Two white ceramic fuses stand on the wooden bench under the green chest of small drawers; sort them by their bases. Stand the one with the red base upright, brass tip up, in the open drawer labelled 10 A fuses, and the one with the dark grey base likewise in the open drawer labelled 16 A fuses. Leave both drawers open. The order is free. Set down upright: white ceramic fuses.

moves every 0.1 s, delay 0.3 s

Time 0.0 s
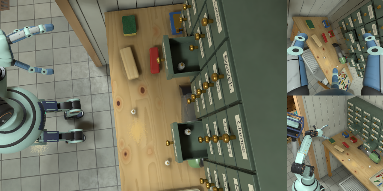C579 R432661320576553537560463429142t500418647i571541647m429541647e327658238

hold
R500498500
R500492500e499492501
R500484500e497484502
R501478500e498480503
R501475500500500500500e500481502
R499477500e500481502
R499479500e497480502
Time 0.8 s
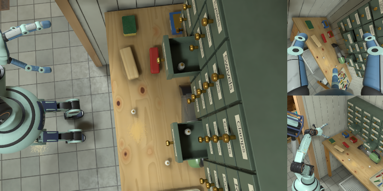C579 R432655320577553537560463429142t500418647i571541647m429541647e327652239

R501480500e496480504
R501480501e496481504
R500481500e495481504
R499481500e494481504
R500483500e493481505
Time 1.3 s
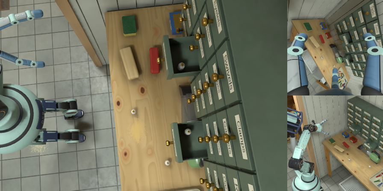C579 R432642320577553537560462429142t500418647i571541647m429541647e326641240

R501488500e491482507
Re492488506
hold
hold
hold
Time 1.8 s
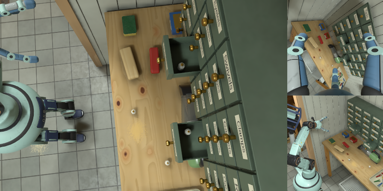C579 R433635320577553536560462429142t500418647i571541647m429541647e322632244

hold
Rt500502500i497499500m503499500
Ri495497501m505497501
R499499500t500522506i483490505m517490505
Rt500525507i483490505m517490505
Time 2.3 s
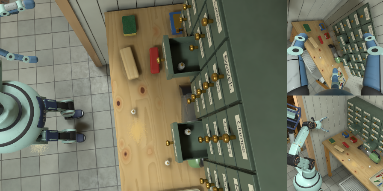C579 R432635320577553537560463429142t500419647i570540647m430540647e322632244

Rt500525505i483490503m517490503
Rt500529501i483490502m517490502
Rt500532496i486492500m514492500
Rt500532493i488493499m512493499
Rt500530489i492495498m508495498
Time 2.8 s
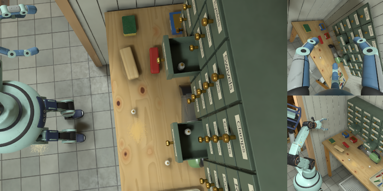C579 R432635320577553537560463429090t500452654i548528652m452528652e322632243

Rt500528486i493496498m507496498
Rt500526483i494497498m506497498
Rt500523480i494497497m506497497
R501501500499500500500t500519481i495497497m505497497
R504506501495499500500t500515484
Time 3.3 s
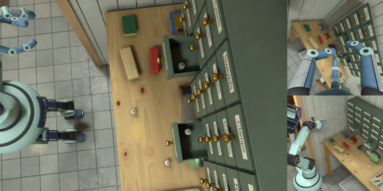C579 R432635320577553537560463429036t500501637i533519650m467519650e322632243

R507512502491497499500t500513480
R510518503488496498500t500508488
R511522502485495498500t500503493
R512524502483494499500t500500496
R512523502483494499500t500500496
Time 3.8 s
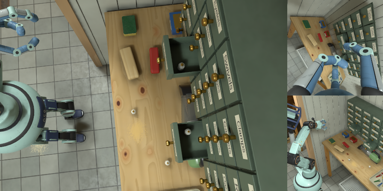C579 R435640321576556533562453437045t500527607i528516647m472516647e324630245

R512523502483494498500t500500496
R512521501483493497500t500500496
R511520500483493498500t500500496
R511519500483493498500t500500498
R511518501484492497500
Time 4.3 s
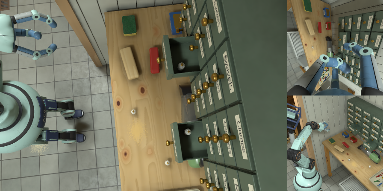C579 R442653321575562523566435463045t500527601i528516647m472516647e329626250

R511518500484492497500
R510517500484492497500t500500501
R510517500484492498500
R510517500484492498500t500501502
R511517499484492498500t500501502
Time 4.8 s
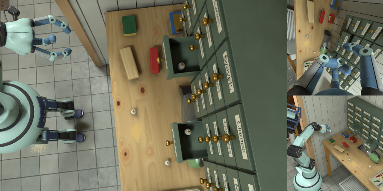C579 R448663321575565514566425496045t500527599i528516647m472516647e334623255

R511517499484492498500t500501502
R510517499484492498500
R510517498483492499500
R510517498483492499500
R510517498484492500500
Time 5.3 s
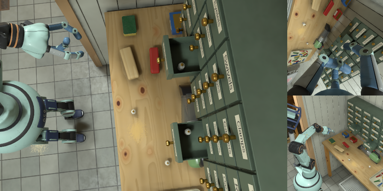C579 R453673320576565506561426529046t500529602i528516647m472516647e340620260

R510517497484492500500
R510517497484491500500
R510518497484491500500
R510518497484492501500
R510518497484492501500
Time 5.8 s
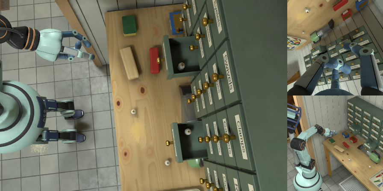C579 R459683319576565497553441560046t500529602i528516647m472516647e347617267

R510518496484492502500
R509518496484492502500
R509518496484491502500
R510519496484491502500
R510519495484492503500
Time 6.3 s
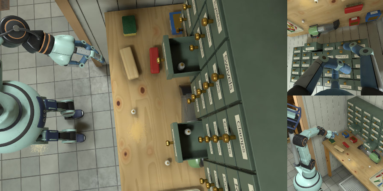C579 R464693316575566489543464583046t500529602i528516647m472516647e355616274

R509520495484492503500
R509520495484492503500
R509520494484492504500
R510520494485492505500
R510521494485492505500
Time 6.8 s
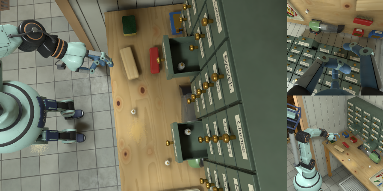C579 R470704313573565481529495596046t500529602i528516647m472516647e365615281

R509521494485491505500
R508522493484491505500
R508522492485492505500
R509523493485492506500
R509523493485491507500
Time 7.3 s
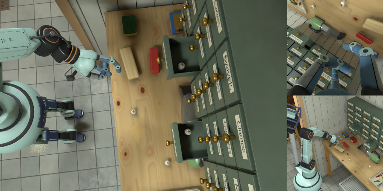C579 R475716310571566474512525596046t500529602i528516647m472516647e376617289

R508524492485491507500
R508525491486491507500
R508526491486491507500
R507527491486491507500
R507527491486492508500
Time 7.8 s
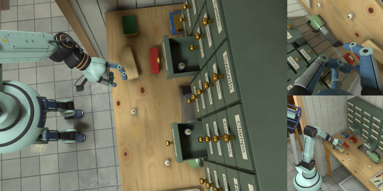C579 R479729305567566467491551585046t500529602i528516647m472516647e389621296

R506528490486492509500
R505529489487491509500
R505530489488491509500
R504531489488491510500
R503530490489491510500
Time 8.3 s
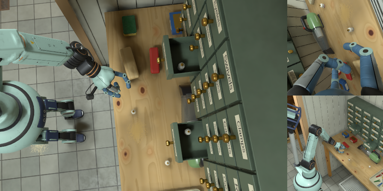C579 R483744299562567460468568566046t500529602i528516647m472516647e403628301

R502528490490492509500
R501522492492494507500
R500516494495495505500
R499508497498497503500
R499503499
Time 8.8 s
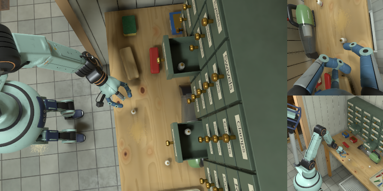C579 R484760293557569456447572545046t500529602i528516647m472516647e415637305

hold
hold
R505506495
R509513489
R510516488499500500500
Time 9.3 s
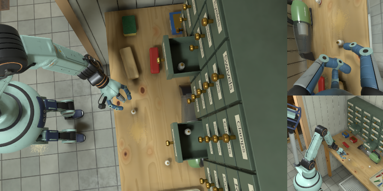C579 R484762293556570456444571542046t500529602i528516647m472516647e417638305

R510516490
R509514492
R507512493
R507510495
R506508496
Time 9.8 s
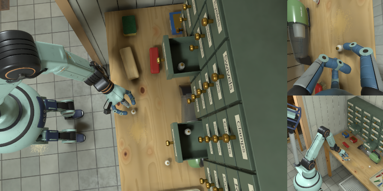C579 R489770287556570455444572542046t500529602i528516647m472516647e425645303

hold
hold
R500500500
hold
Ri496497500m504497500
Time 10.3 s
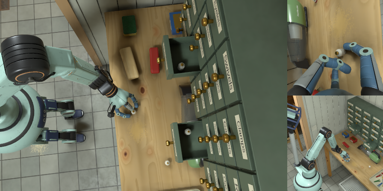C579 R491774285556570455444572542046t500529602i528516647m472516647e428648303

Ri497498501m503498501
Ri496498501m504498501
Ri496498501m504498501
hold
Ri496498501m504498501
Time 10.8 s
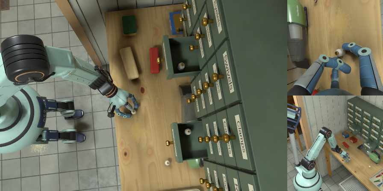C579 R491774285556570455444572542042t500529602i525514648m475514648e428648303

Ri496498501m504498501
hold
Ri496498501m504498501
Ri496498500m504498500
Ri495497500m505497500
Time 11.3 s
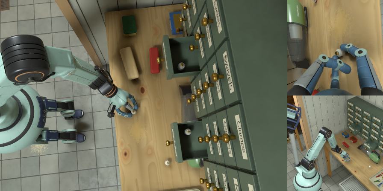C579 R491774285556570455444572542034t500529602i520512649m480512649e428648303

Ri495497499m505497499
Ri494497499m506497499
Ri493497498m507497498
hold
R500498500i494499498
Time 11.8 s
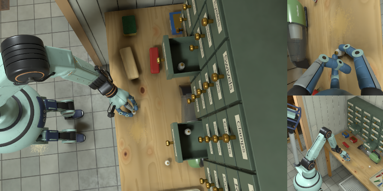C579 R491774285556570455444572542029t500529602i517509650m483509650e428648303

R500489500m506499498
R500480500
R499474500
R499472500
R500475500
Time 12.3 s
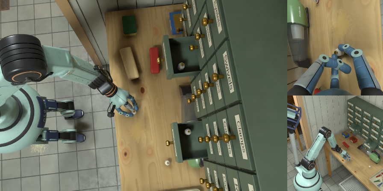C579 R491769285556570455444572542028t500529602i517508650m483508650e425645302

R500480500
R500489500
hold
hold
hold
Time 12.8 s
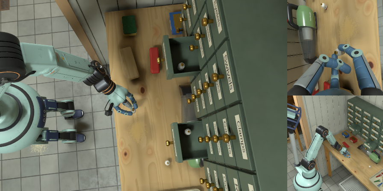C579 R491758285556570455444572542028t500529602i517508650m483508650e417637299

R503487504499499499500
R506474509498498498500
R507464513498497497500
R507459516497496497500
R506454518498495498500
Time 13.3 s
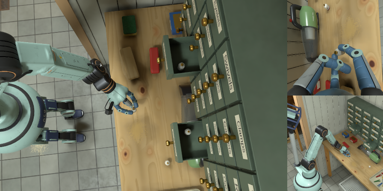C579 R493752287558568455445573540028t500529602i517508650m483508650e414634299

R505452519499495498500
R503451519499495499500
R502452519500495499500
R502451519500495499500
R501451517500495500500
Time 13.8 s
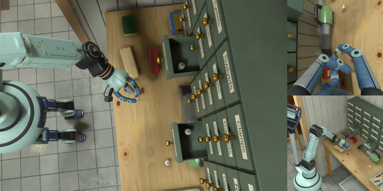C579 R496727297564564459444576533028t500529602i517508650m483508650e399625297

R501451516500494500500
R501450516500494499500
R501450515500495500500
R502450514501495500500
R504451514501494500500
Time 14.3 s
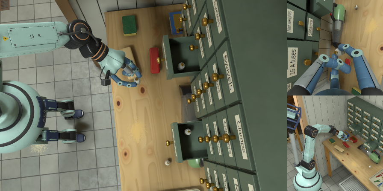C579 R497699307569564466442577527028t500529602i517508650m483508650e385619292

R508453514500494501500
R515459515500494502500
R522468516501494503500
R524481514501494504500
R521491511501495503500
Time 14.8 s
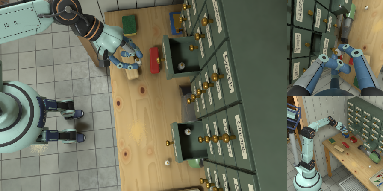C579 R501673316571566474438575521028t500529602i517508650m483508650e381618291

R513496506501497501500
hold
hold
hold
R513497500497500502500
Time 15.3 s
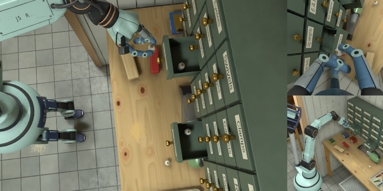C579 R509668321569569480433572518028t500529602i517508650m483508650e388620294

R526492500494500505500
R535491500492500507500
R537492499490499508500
R534497498491497509500
R530503498493496510500
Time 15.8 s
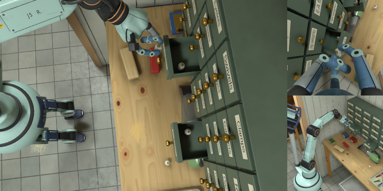C579 R518665320565572475428569512028t500529602i517508650m483508650e399626299

R524514496497497508500
R520524495502498505500
R513524494506500501500
R508522494509503498500
R508518496510503496500
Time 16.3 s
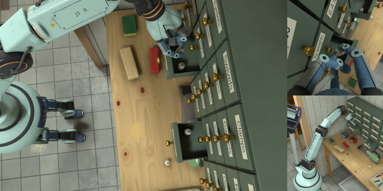C579 R533670319554580472417556503028t500529602i517508650m483508650e421642305

R511516496509503496500
R513513496508503496500
R512512496508502496500
R510512497506502496500
R508512499503503497500
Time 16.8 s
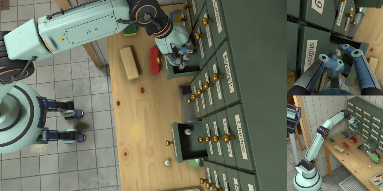C579 R539681316557580482421559517028t500529602i517508650m483508650e421641301

R507513500
R506512501499502499500
R504511501497501498500
R502510501496500498500
R501509500497500498500
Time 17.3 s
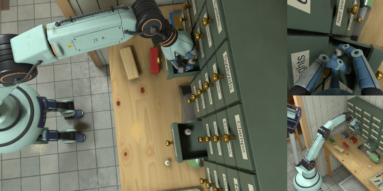C579 R544687316559579484425562524028t500529602i517508650m483508650e423643301

R502508500498499499500
R501504500498499499500
hold
R500500500500500500500
R500501500
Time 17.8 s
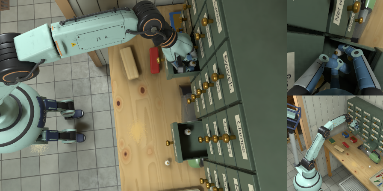C579 R545692316562576480427565519028t500529602i517508650m483507650e423643302

Ri504502500m496502500
hold
hold
Ri503503499m496503500
Rt500499499i503504500m498502500
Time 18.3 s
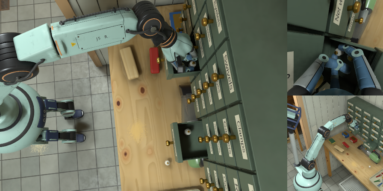C579 R545692316562576480426565519031t500529602i519508650m481508650e423643302

Rt500498500i504505500m499501500
Rt500497501i506506502
Rt500497503
Rt500496507i506507502
Rt500495510i506507502
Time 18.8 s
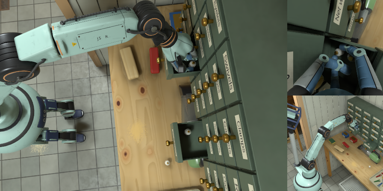C579 R545692316561576480426565519035t500529599i520509649m478511650e423643302

Rt500496507i504505501
Rt500496503
hold
R500499499t500496502
R499495500502501500500t500496504
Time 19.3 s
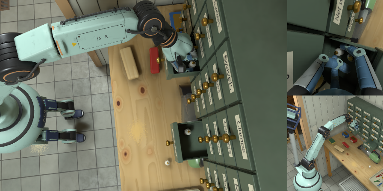C579 R545692316561576480426565519035t500528602i522510650m478511650e423643302

R498491500503501501500t500496507i502503500
R497487500504501501500t500496510i502503501
R497488499504500501500t500498503
R496487499503498502500t500502497
R493486499500497502500t500503496m499501499
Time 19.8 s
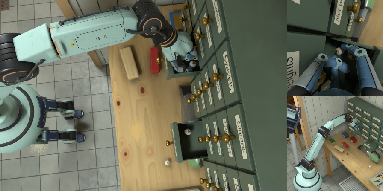C579 R544689316560578482426563522035t500525606i524513651m478511650e423643301

R490485501497497503500t500503497m497503499
R487484503494497504500t500502498
R486483504491497504500m498502499
R485480506489497505500m500501499
R486475507488497505500m501500499
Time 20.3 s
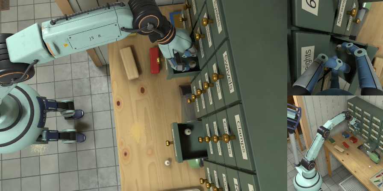C579 R539681316557580483422560517039t500528603i525513651m476513649e421641301

R487471508488497502500m501500499
R482472509494499496500
R474478510501502490500m500500499
R466489507506503488500
R462501503509502489500
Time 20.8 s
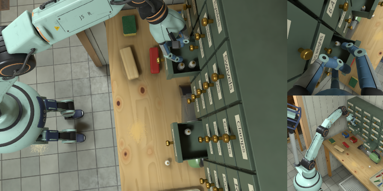C579 R531667320556578471419559502039t500528602i525513651m477513647e417639305

R459510497510502492500
R456516489510504494500
R461516476506508496500
R470515465501511499500
R480523462499513501500
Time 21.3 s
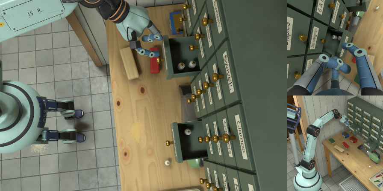C579 R510667320569569479433572517040t500528602i525513651m477513647e389621294

R487532462498513502500
R495538465498512502500
R501541467498511501500
R507542470498510501500
R510543471499510500500
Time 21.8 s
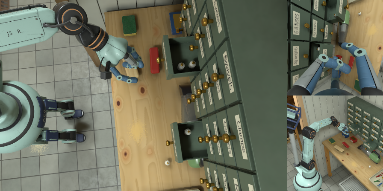C579 R499682300564568464439573531039t500528602i525513651m477513647e381618289

R511542472499509500500
R512542472499508500500
R512543472500507499500
R512543472500507499500
R512542471500507499500
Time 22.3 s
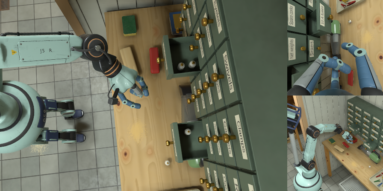C579 R504705283556568452445574540040t500528602i525513651m477513647e395623291

R512542471500507499500
R511542471500506499500
R511542470500506499500
R513540469500506498500
R515539468501506497500
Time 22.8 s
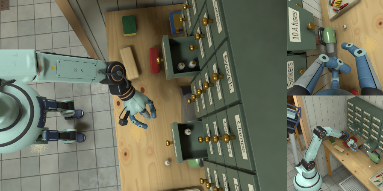C579 R511729267550567445452574547040t500528602i525513651m477513647e412632291

R516538468501505497500
R516537469501504496500
R515535470501504496500
R513531472501504496500
R509525477500503497500
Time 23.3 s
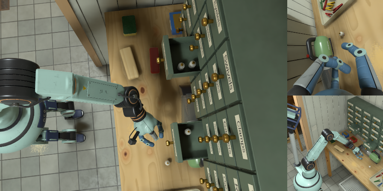C579 R518751249547566441461575553039t500528602i525513651m477513647e429646285

R506519484500502498500
R503510491
R501503498500500499500
hold
hold
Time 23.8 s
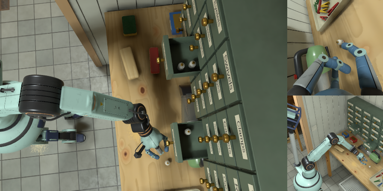C579 R523764238546564439466576555040t500528602i525513651m477513647e437657280

Ri502504499m495503500
Ri503503499
hold
Ri504502499
Ri504502499
